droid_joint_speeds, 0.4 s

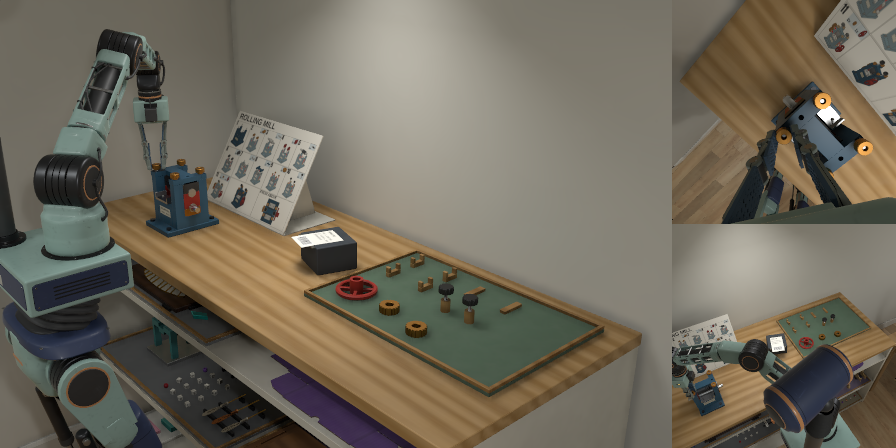R joints -38 48 19 63 -15 71 -6, 451 466 189, 0 1 -100, 88 -47 0, 25. Torso joints 419. Base. Camera -519 -1542 830, 59 72 -36, 77 -63 -1

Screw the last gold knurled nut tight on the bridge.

[-0.22, -0.04, -0.43, 0.01, 0.34, -0.04, 1.89, 0.90, 0.000, 0.000, 0.000, 0.000]
